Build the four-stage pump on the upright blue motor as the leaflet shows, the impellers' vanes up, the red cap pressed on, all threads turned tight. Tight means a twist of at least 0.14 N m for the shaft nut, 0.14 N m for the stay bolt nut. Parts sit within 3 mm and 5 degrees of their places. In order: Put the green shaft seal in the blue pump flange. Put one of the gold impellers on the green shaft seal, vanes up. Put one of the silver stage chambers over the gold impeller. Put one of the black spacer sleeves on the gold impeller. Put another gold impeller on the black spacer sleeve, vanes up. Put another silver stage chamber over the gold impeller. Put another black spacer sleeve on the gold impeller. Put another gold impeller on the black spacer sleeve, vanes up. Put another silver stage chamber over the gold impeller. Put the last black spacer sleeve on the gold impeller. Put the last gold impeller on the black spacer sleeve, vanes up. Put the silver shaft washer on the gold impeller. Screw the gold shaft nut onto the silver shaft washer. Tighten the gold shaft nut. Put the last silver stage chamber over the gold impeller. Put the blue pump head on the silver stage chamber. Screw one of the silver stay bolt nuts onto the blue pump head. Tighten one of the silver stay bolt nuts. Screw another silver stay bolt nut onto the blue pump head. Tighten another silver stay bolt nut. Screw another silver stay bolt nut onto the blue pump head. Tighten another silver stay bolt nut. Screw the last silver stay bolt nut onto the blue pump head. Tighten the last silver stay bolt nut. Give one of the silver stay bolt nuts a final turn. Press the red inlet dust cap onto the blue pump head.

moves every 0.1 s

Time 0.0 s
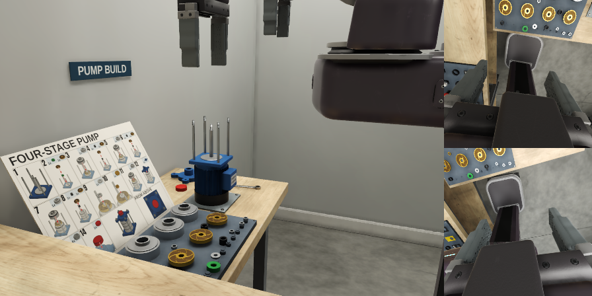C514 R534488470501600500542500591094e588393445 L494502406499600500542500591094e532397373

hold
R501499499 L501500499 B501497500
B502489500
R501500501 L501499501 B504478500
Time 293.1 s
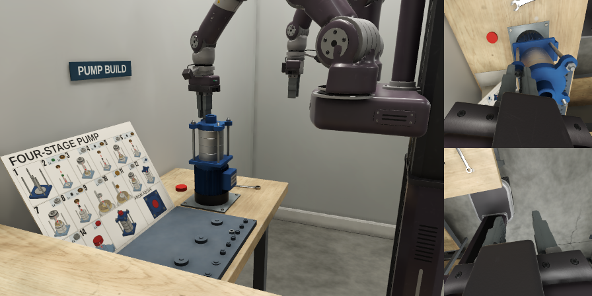C514 R568537575500600500537500593045e593420546 L487546527500600500569500428012e525447488

L500500498500552500500
L500500498500552500500
L500500498501552500500
L500500498501552500500
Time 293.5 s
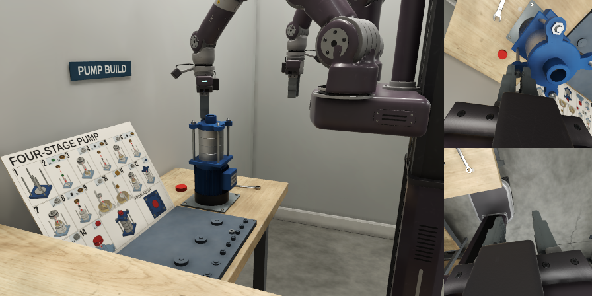C514 R568537575500600500537500593045e593420546 L487546527500600500509500400012e525448488

L500500498501551500500
L500500498501548500500
L500500498501531500500
hold
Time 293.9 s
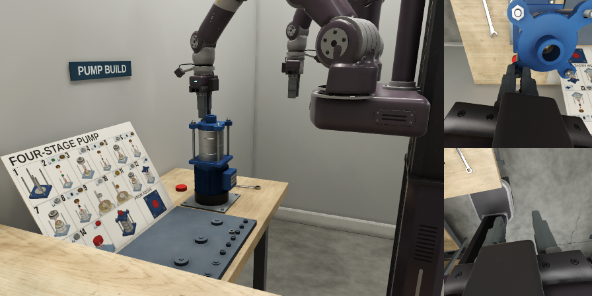C514 R568537575500600500537500593045e593420546 L487546527500600500446500416012e525447488

hold
hold
L500500498500498500510
L500500498500496500508
L500500499500487500500
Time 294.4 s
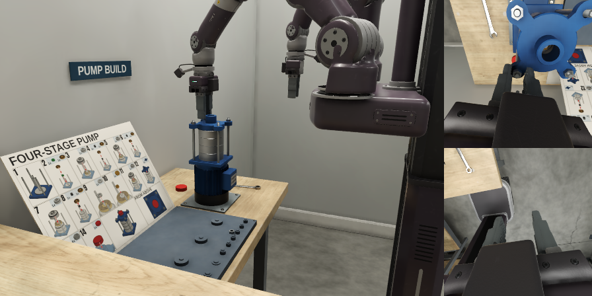C514 R568537575500600500537500593045e593420546 L487547527500600500447500415022e525448488

L500499499500476500500
L501498499500462500500
L501499499500450500500
L501499499500445500500
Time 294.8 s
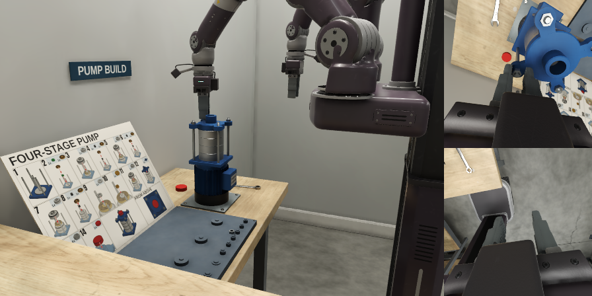C514 R568537575500600500537500593045e593420546 L487547527500600500499500400020e525448487

L500499499499444500500
L500499499499444500500
L501499499499444501500
L501499499499444501500
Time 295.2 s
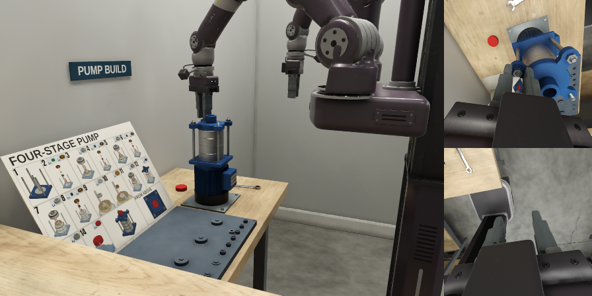C514 R568537575500600500537500593045e593420546 L487547527500600500573500432020e525447487

L501499499500444500500
L500499499500444500500
L500499499500444500500
L501499499500444500500
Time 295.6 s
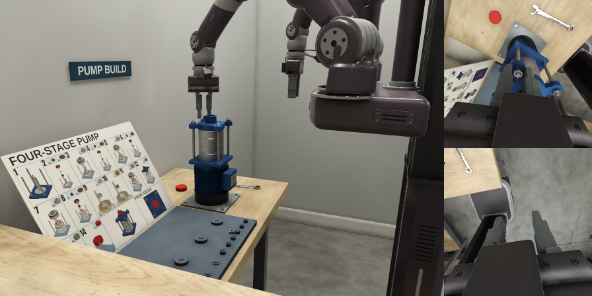C514 R568537575500600500537500593045e593420546 L487546527500600500600500509020e525448487

L501499499500444500500
L500499499499444500500
L500499499499444500500
L501500499500444500500
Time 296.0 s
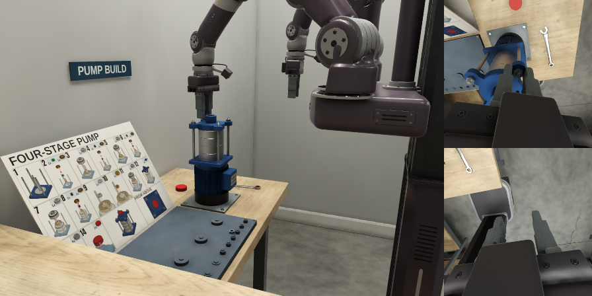C514 R568537575500600500537500593045e593420546 L487546527500600499560500580020e525448488

L501500499500444500500
L501499498500444500500
L500499498500444500500
L500499499499444500500
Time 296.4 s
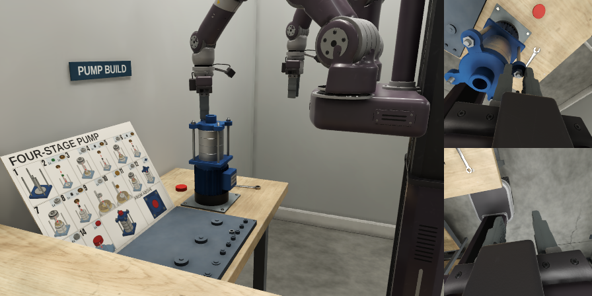C514 R568537575500600500537500593045e593420546 L487547527500600500481500598020e525448487

L501499499499444500500
L501499499500444501500
L501499499500444501500
L501499499500444500500
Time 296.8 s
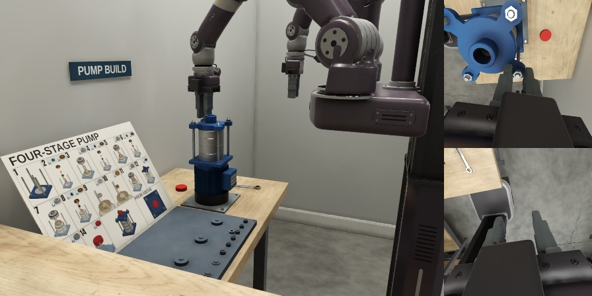C514 R568537575500600500537500593045e593420546 L487547527500600500420500561020e525448487

L500499499500448500500
L500499499500467500500
L501499499500488500500
hold
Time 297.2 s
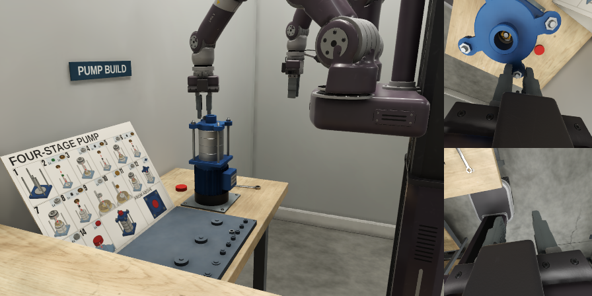C514 R568537575500600500537500593045e593420546 L487547527500600500400500504020e525448487

hold
L500499499500502500480
L500499499500504500500
L500499499500513500500
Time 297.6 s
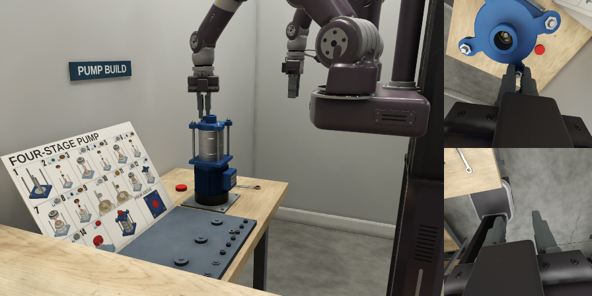C514 R568537575500600500537500593045e593420546 L487547527501600500400501507012e525448487

L500499499500524500500
L500499499500538500500
L500499499501549500500
L500499499501555500500
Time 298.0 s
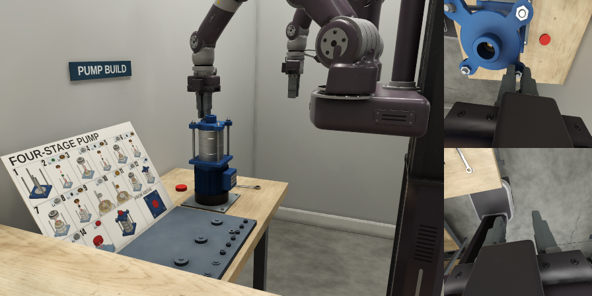C514 R568537575500600500537500593045e593420546 L487547527500600500417500556012e525448488

L501499499501556500500
L501499498501556500500
L501499498501556500500
L501499498500556500500
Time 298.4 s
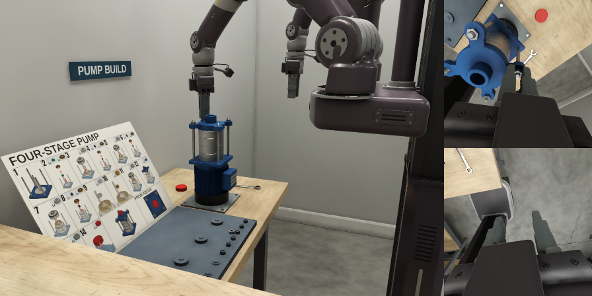C514 R568537575500600500537500593045e593420546 L487547527500600500486500599012e525448487

L501499498500556500500
L501499498500556500500
L501499498500556500500
L501499498500556499500
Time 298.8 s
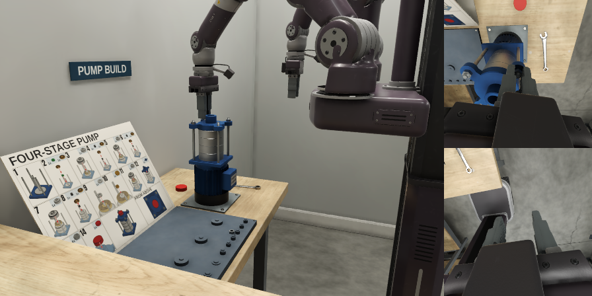C514 R568537575500600500537500593045e593420546 L487547528499600500564501576012e525448488

L501499498501556499500
L501499497501556500500
L500500497500556500500
L500500497500556500500
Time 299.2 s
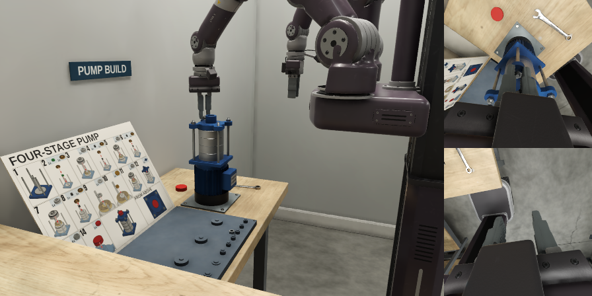C514 R568537575500600500537501593045e593420546 L487547528500600500600500503012e525448487

L500500497500556500500
L500500497500556500500
L500500497500556500500
L500500497500556500500
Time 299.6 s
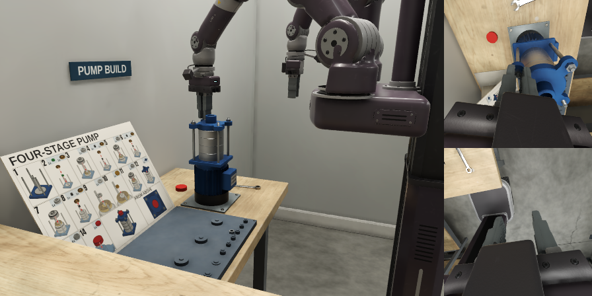C514 R568537575500600500537501593045e593420546 L487547528500600500569500428012e525448487

L500500498501555500500
L500500498501556500500
L499500498501556500500
L499500498500556500500
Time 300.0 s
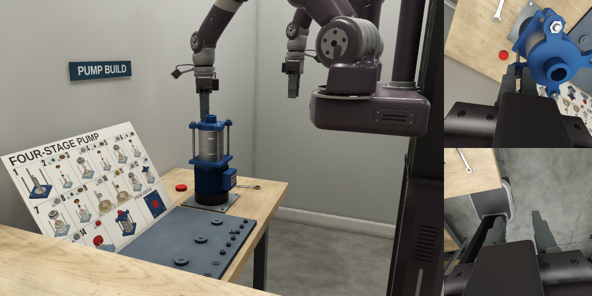C514 R568537575500600500537500593045e593420546 L487547527500600500494500400012e525448487

L499500498500552500500
L499500498501533500500
L499500498501512500500
hold
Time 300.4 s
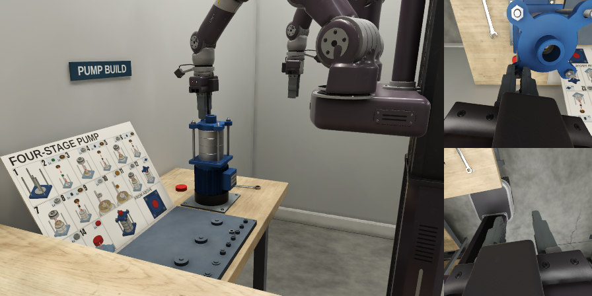C514 R568537575500600500537501593045e593420546 L487547527500600500447500415012e525448487

hold
L500499498500500500500
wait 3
L501499498500500500500
hold
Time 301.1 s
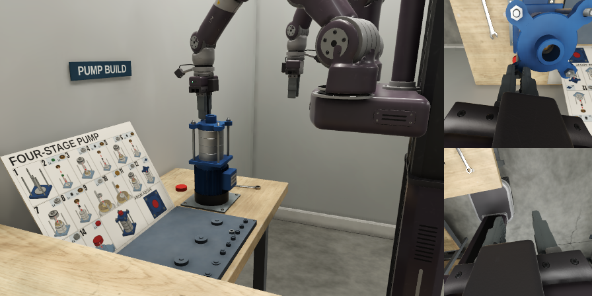C514 R568537575500600500537500593045e593420546 L487547527500600500445500416012e525448487

hold
hold
L500499498500499500510
L500499498500498500508
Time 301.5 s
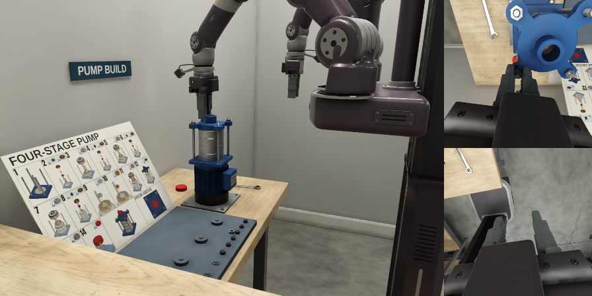C514 R568537575500600500537500593045e593420546 L487547527501600500446500416022e525448487

L500499498500495500500
L500500499500487500500
L500500500500476501500
L500499500500462501500
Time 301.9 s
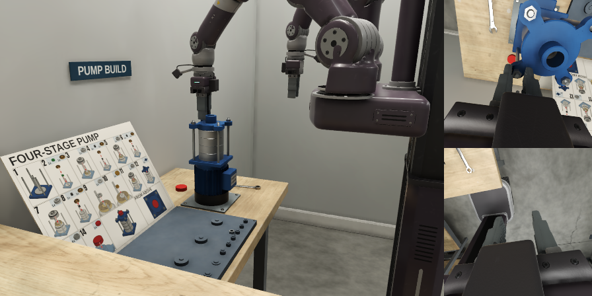C514 R568537575500600500537500593045e593420546 L487547527500600500471500404020e525448487

L501499499500450500500
L501499498500445500500
L500499498499444500500
L500499499499444500500
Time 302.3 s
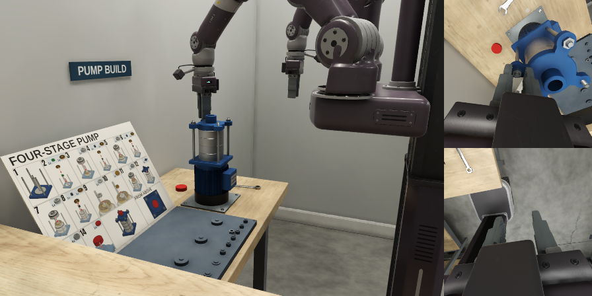C514 R568537575500600500537500593045e593420546 L487547527500600500549500413020e525448487

L501499500500444500500
L501499499500444500500
L501499499499444500500
L500499499499444500500
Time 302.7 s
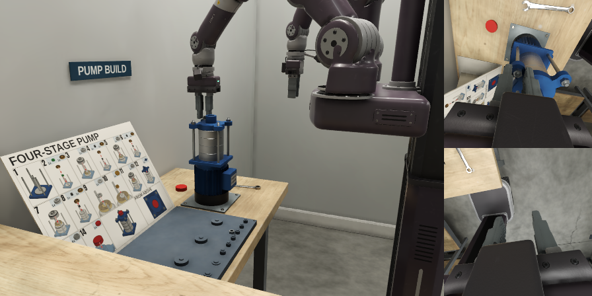C514 R568537575500600500537500593045e593420546 L487547527500600500595500468020e525448487

L500499499500444500500
L501499498500444500500
L501499498499444500500
L501499499499444500500
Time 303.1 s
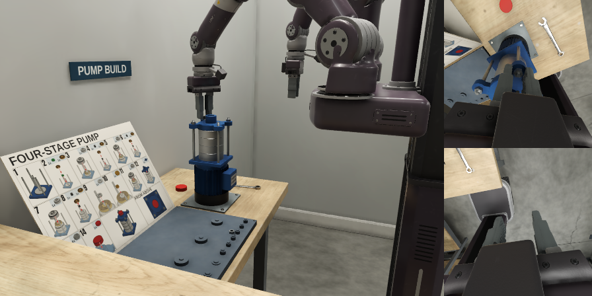C514 R568537575500600500537500593045e593420546 L487547527500600500582500558020e525448487

L500499499500444500500
L500499499500444501500
L501499499499444500500
L501499499500444500500
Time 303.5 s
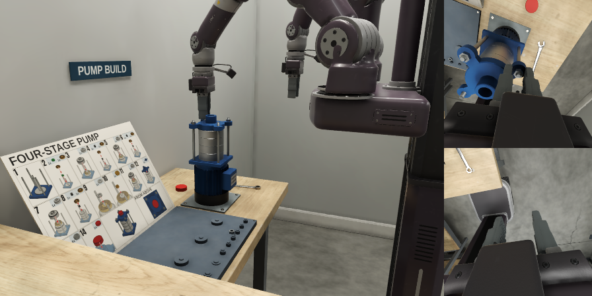C514 R568537575500600500537500593045e593420546 L487547527500600499512501599020e525448488

L500500499500444500500
L501499499500444500500
L501499499500444500500
L501499499499444500500
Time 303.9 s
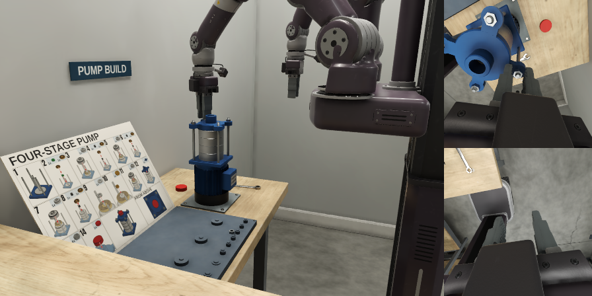C514 R568537575500600500537500593045e593420546 L487547527500600500434500575020e525448487

L500499499499444500500
L500499499500444501500
L501499499500448501500
L501499499500468500500
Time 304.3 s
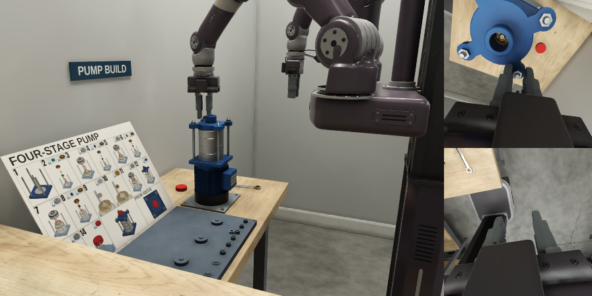C514 R568537575500600500537500593045e593420546 L487547527500600500400500509020e525448487

L501499499500488500500
hold
hold
L500499498500502500480
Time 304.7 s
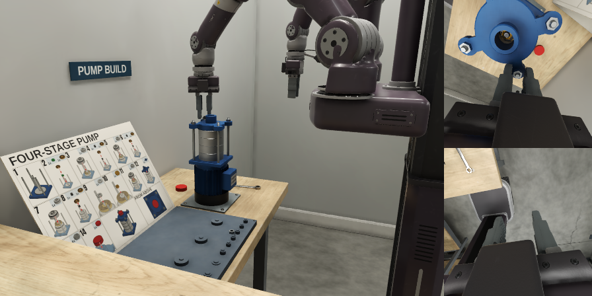C514 R568537575500600500537500593045e593420546 L487547527500600500400500504015e525448487

L500499498500504500500
L500499499500513500500
L500499499500524500500
L500499499501538500500
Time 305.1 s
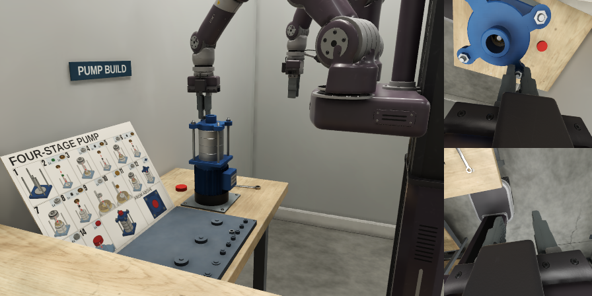C514 R568537575500600500537500593045e593420546 L487547527500600500405500530012e525448488

L500499499501550500500
L500499498501555500500
L501499498500556500500
L501499498500556500500
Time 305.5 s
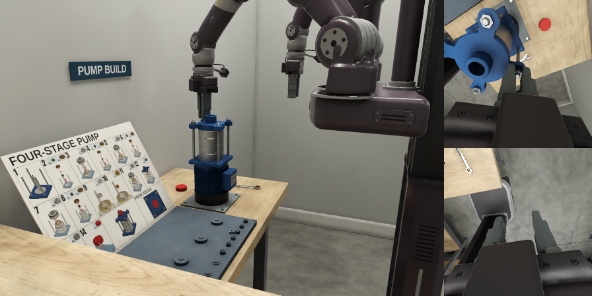C514 R568537575500600500537500593045e593420546 L487547527500600500447500585012e525448487

L501499498500556500500
L501499498500556500500
L501499498500556499500
L501499498500556499500
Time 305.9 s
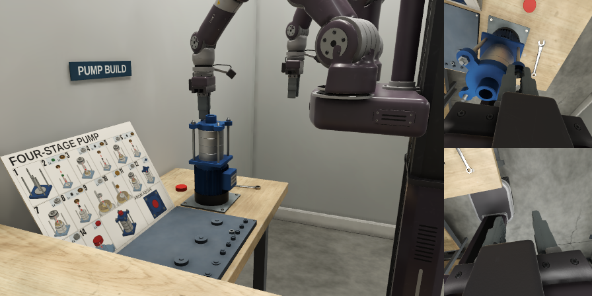C514 R568537575500600500537500593045e593420546 L487547527500600500538500593012e525448487

L501499498501556500500
L501499498501556500500
L501499498500556500500
L500499498500556500500
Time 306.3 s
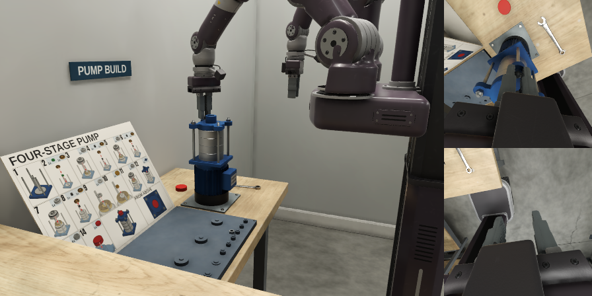C514 R568537575500600500537500593045e593420546 L487547528500600500594500534012e525448487

L500499497500556500500
L500500497500556500500
L500500497500556499500
L500500498500556499500
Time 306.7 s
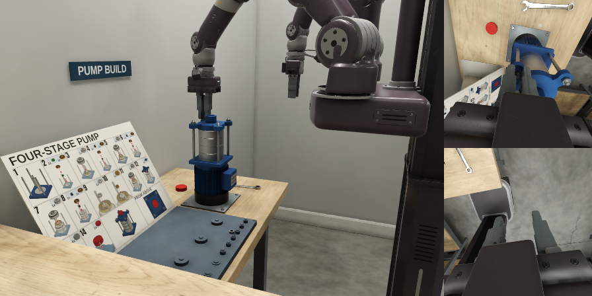C514 R568537575500600500537501593045e593420546 L487547528500600500588500453012e525448487

L500500498500556500500
L500500498501556500500
L500500498501556500500
L500500498501556500500
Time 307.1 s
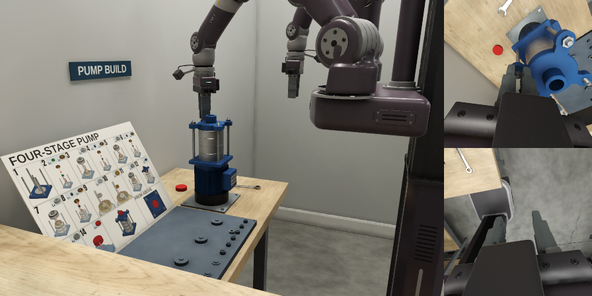C514 R568537575500600500537500593045e593420546 L487547527500600500535500406012e525448487

L500500498500556500500
L500500498500556500500
L500500498501553500500
L500500498501533500500
